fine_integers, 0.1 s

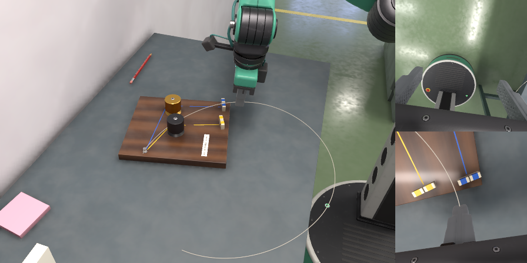R 209 -545 63, -11 -8 -99, -98 -18 13, 0. L 577 -29 287, 0 0 -100, 0 -100 0, 110. Camera 925 -415 603, -71 -24 -67, -32 95 1
20929,-54489,6337,23121,-19166,-506,0,57737,-2910,28702,-31394,-34,25,11000

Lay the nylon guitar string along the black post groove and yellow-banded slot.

22430,-53430,6004,21414,-19606,-528,0,57759,-2922,28686,-31406,-35,20,11000
